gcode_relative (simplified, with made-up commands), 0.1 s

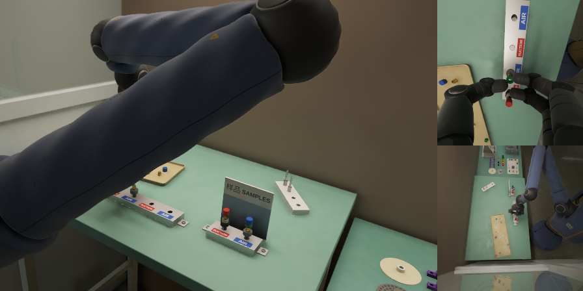R 422 -528 72, 1 0 -100, -69 72 0, 5, tips 0 -15 159, 15 14 161, -15 10 159. Base. Camera -394 -479 501, 88 -30 -37, -28 -95 9

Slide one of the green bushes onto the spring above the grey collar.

G91 G1 X0.4 Y-0.1 Z-0.8 A0.0 B0.0 C0.0 S0.0
